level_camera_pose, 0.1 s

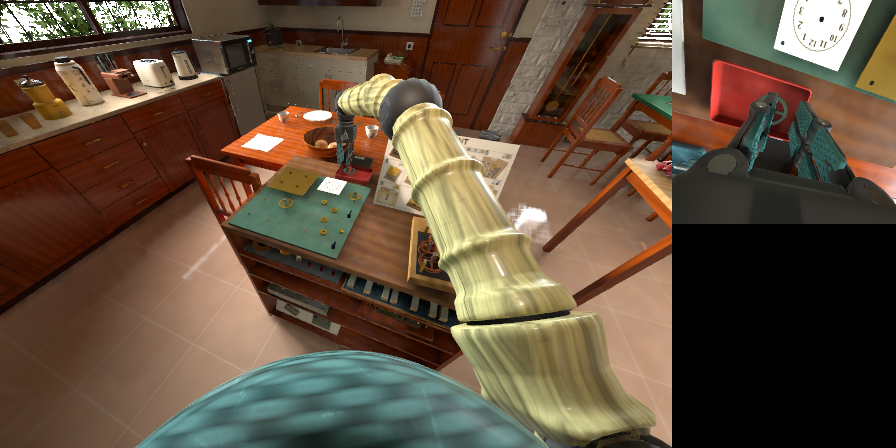R 40 513 912, 0 100 -1, -93 1 36, 26. Base. Camera 606, 0 71 70, 100 0 0
R510628478500600499407501536026 B500500500

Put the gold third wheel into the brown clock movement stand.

R501627469500600499406501535026
